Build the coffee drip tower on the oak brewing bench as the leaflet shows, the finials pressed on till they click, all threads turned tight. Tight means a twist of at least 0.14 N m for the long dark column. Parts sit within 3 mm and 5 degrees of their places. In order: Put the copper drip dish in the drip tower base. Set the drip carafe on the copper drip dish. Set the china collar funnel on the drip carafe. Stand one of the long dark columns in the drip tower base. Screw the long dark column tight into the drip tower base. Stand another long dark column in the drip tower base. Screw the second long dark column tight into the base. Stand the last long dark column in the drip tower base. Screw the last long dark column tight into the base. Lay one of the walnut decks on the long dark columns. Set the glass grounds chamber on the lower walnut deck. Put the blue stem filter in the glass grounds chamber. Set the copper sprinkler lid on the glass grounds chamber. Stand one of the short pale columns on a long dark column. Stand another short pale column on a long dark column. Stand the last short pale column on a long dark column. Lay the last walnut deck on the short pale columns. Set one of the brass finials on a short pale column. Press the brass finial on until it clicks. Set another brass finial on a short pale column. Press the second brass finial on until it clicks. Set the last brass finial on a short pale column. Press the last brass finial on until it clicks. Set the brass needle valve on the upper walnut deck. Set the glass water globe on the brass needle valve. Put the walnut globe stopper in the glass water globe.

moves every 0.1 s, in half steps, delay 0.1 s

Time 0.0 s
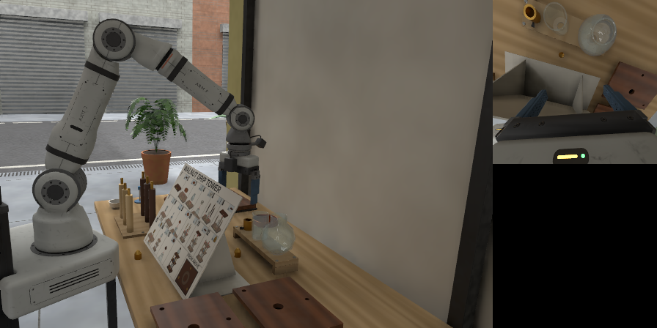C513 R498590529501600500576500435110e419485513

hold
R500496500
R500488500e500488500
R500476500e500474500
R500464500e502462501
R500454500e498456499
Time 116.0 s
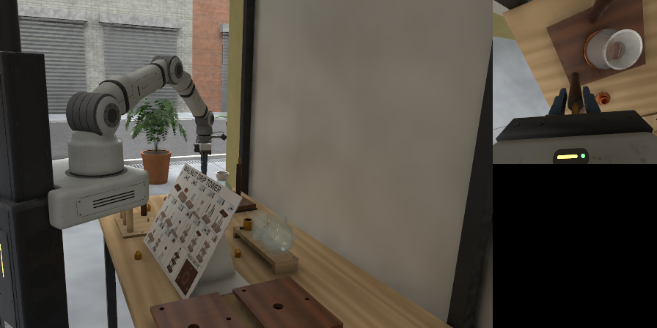C513 R457610691500600501543500410031e430501617

R500500500500428500500
hold
hold
hold
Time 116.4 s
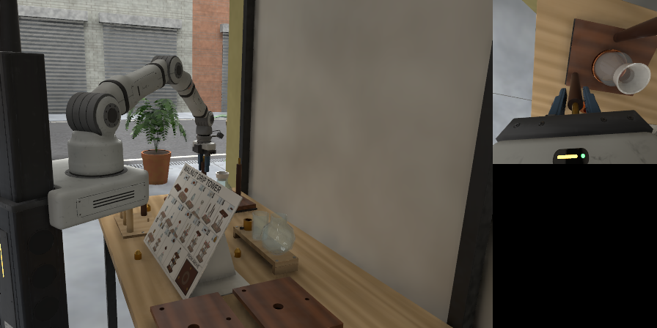C513 R457610691500600501569500428031e430501617

R500498500500500500482
hold
hold
hold
R498500499
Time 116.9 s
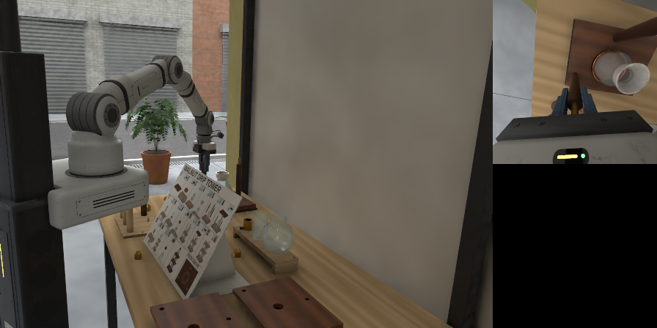C513 R457610691500600501569500428023e430501617

hold
R498500499500522500500
R498500499500564500500
R498500499500596500500
R498500499500608500500
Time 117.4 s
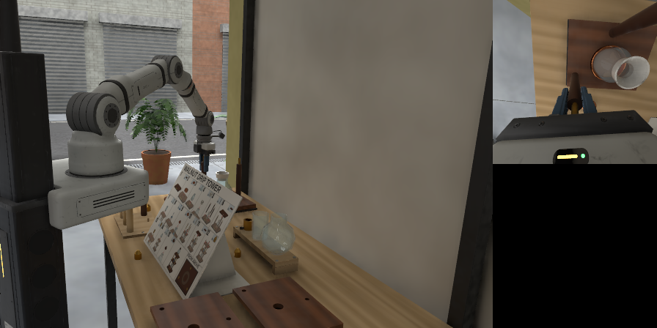C513 R457610691500600501546500411023e430501617

R498500499500608500500
R497500501500608500500
R497500501500608500500
R499500502500610500500
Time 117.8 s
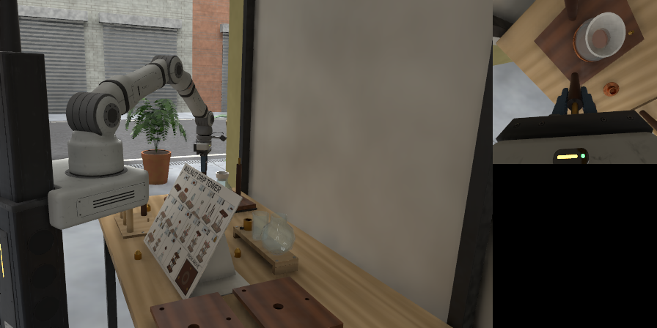C513 R457610691500600500482500402023e430501617

R499500502500604500500
R499500502500592500500
R499500502500576500500
R499498502500566500500
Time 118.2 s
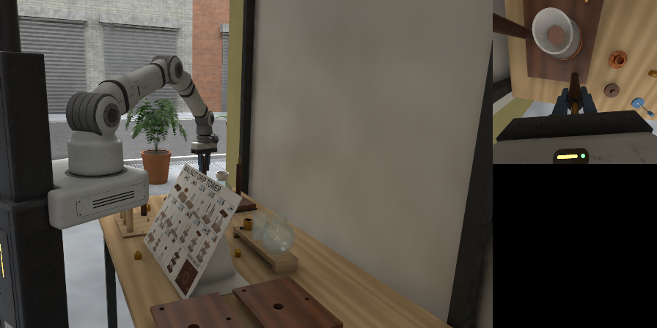C513 R457610690500600500418500443023e430501617

R499498502500554500500
R499498502500544500500
R500498500500532500500
hold
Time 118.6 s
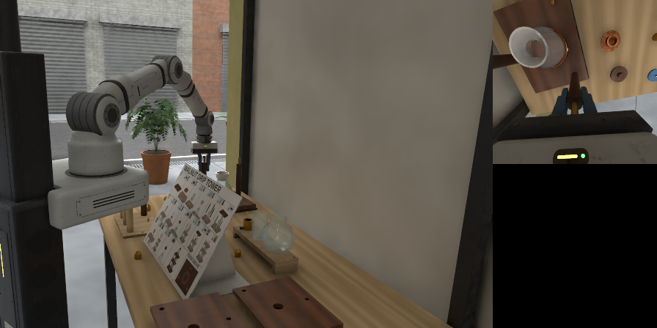C513 R457610691500600500403500475024e430501617

hold
hold
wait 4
R499496497500516500500
R499496497500532500500
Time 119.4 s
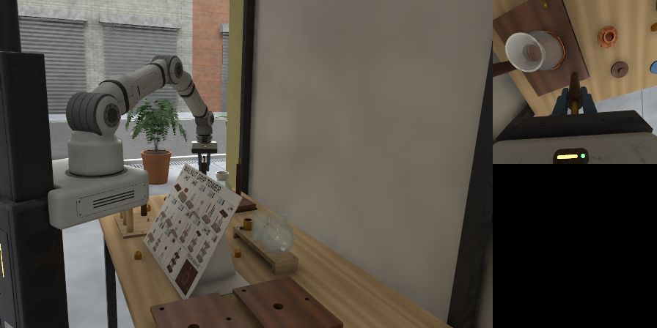C513 R457610691500600500402500479023e430501617

R498496499500540500500
R498496499500538500500
R500498500500526500500
hold
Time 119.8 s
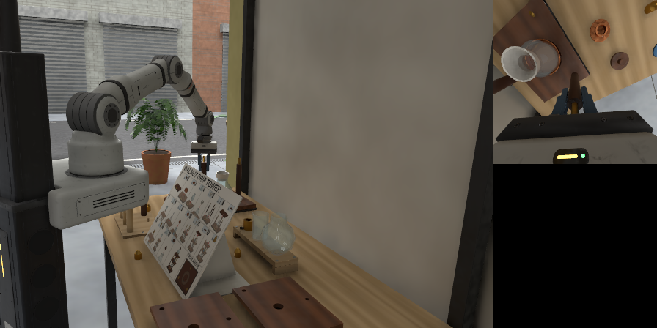C513 R457610691500600500400500504024e430501617

hold
R498498499500502500517
hold
hold
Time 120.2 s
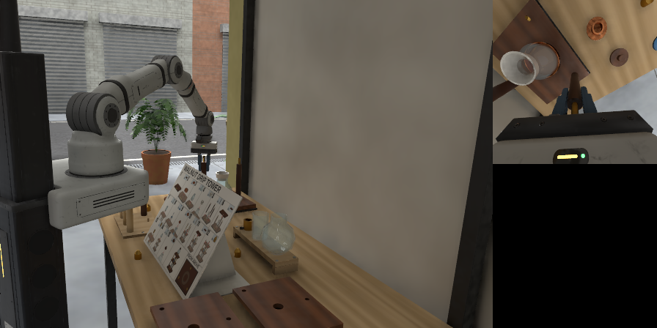C513 R457610691500600500400500507026e430501617

R500498500
hold
hold
hold
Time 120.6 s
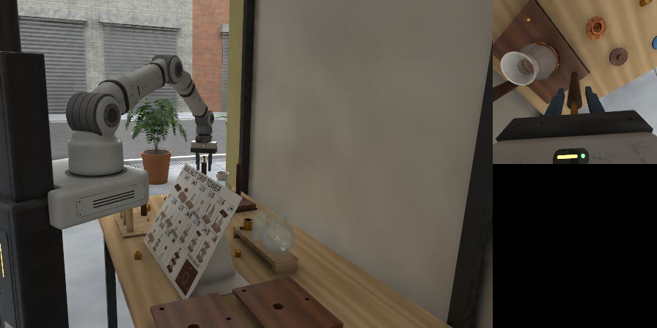C513 R457610691500600500400500507040e430501617

hold
hold
R500502500
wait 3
R500480500
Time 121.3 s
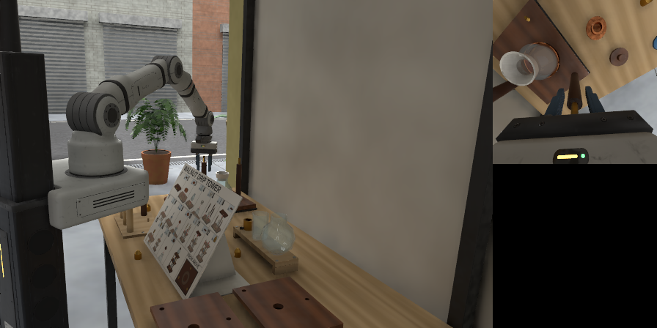C513 R457610691500600500400500507040e430501617

R500456500
R500424500
R497404498500498500500
R490392489500490500500
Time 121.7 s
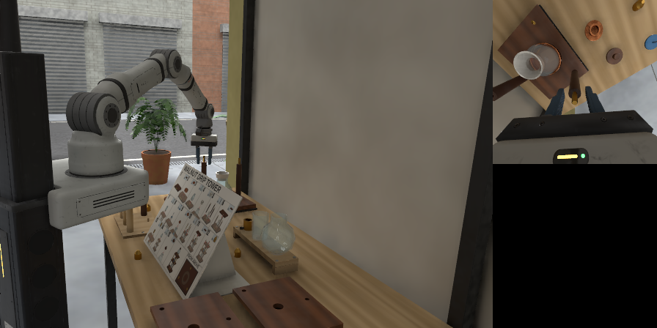C513 R457599691500600501400500507040e430496615

R480396476498476499500
R462418455498448499500
R446448438500424500500
R442478431499410502500
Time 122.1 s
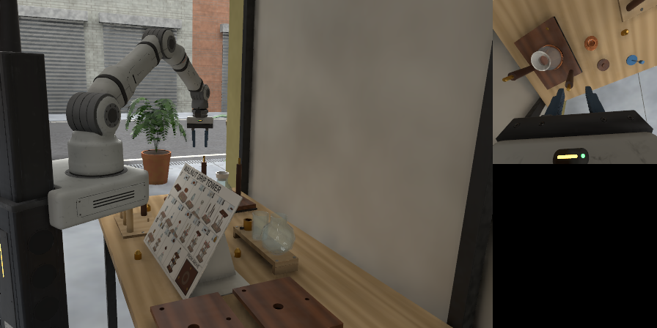C513 R451581684501600501402501481040e426480608

R443496432497406501506
R447506437497404501500
R448506439499402502500
R450506441499402502500
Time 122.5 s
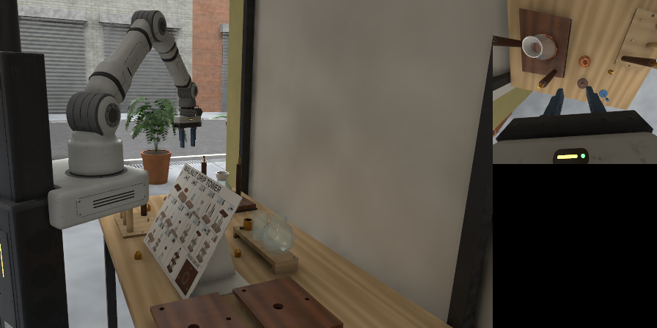C513 R440580671501600500435501424046e419467600

R452506442500404500500
R452506444500404500500
R452504444497404501500
R453504443497404501500
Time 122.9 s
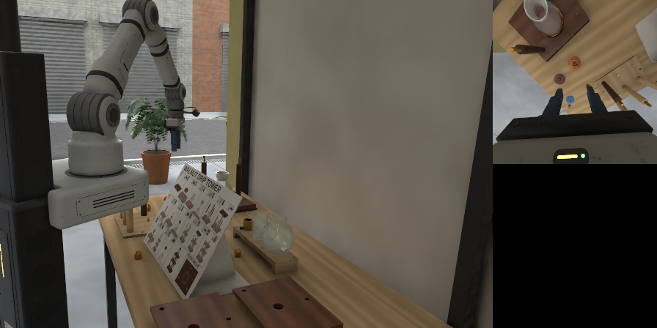C513 R430581659501600501498501400046e414459594

R453506443499404502500
R452506442500402500500
R448506439500402500500
R445504437499404502500
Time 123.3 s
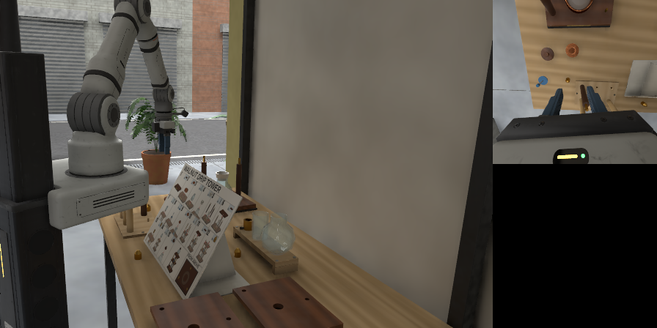C513 R418583646501600501569500427046e408453587

R444508435499406502500
R446520436497414501500
R450534441498428499500
R464536456500450500500
